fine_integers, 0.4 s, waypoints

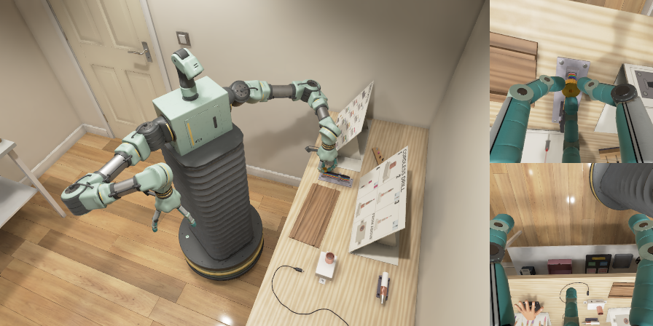R 343 -302 1067, 0 0 -100, 0 100 0, 142, tips 0 -82 147, 71 41 147, -71 41 147. L 408 443 865, 0 0 -100, -94 34 0, 20, tips 0 17 146, 15 -9 147, -16 -10 147. Base. Camera 1118 -439 2101, -58 36 -73, 59 81 -8
34276,-30156,106695,-35,-31389,-4,14210,0,-8183,14668,7070,4081,14674,-7072,4081,14673,40776,44267,86541,18057,-25677,-41,1979,0,1712,14644,1541,-864,14667,-1628,-960,14682,0,0,0

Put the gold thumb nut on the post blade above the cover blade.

34263,-30144,106702,-36,-31391,3,14210,0,-8180,14669,7068,4080,14675,-7068,4079,14675,40769,44341,85646,18057,-25680,-36,471,0,1032,14353,741,-463,14267,-928,-460,14282,1,11,4
